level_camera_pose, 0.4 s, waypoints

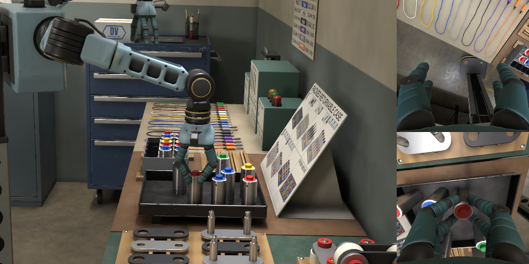R 8 492 1448, 0 100 0, -100 0 7, 11, tips 19 -13 130, 19 15 131, -19 15 131, -19 -14 131. L -180 266 2234, 0 100 0, 44 0 -90, 112, tips 19 66 131, 19 -66 131, -19 -66 131, -19 66 131. Base. Camera 603, 1 26 97, 100 -3 0
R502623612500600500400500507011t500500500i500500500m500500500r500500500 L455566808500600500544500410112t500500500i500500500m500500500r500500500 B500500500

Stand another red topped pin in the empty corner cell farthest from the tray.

R498600625500600500400500506000t499511495i500482491m500483492r500518491 L455566809
